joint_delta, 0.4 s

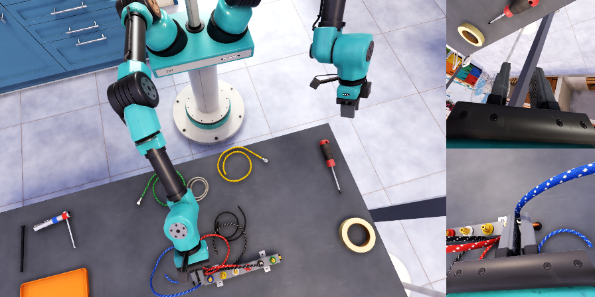R joints 0 69 54 -96 10 -101, 1001 -197 927, 84 3 -55, 3 -100 0, 6. L joints 3 19 115 -66 25 93, 645 369 1060, 51 13 -85, -63 73 -26, 30. Camera 906 -84 1769, -32 6 -95, 25 97 -2

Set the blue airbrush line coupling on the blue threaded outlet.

R485513488500515508494 L500500500501500499500
